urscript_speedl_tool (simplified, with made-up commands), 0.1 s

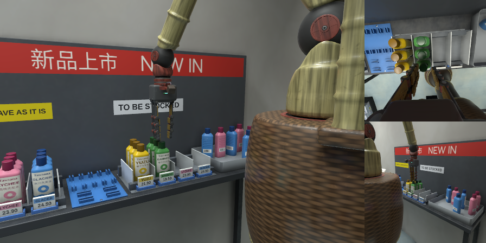R -70 187 889, 0 100 0, 89 0 46, 38. Base. Camera 368, 0 16 99, 100 0 0

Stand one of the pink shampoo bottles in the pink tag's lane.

speedl(in_tool([0.060, 0.214, -0.044, 0.02, 0.02, 0.70]), a=5)
rq_move(182)
set_base([0.000, 0.000, 0.00])
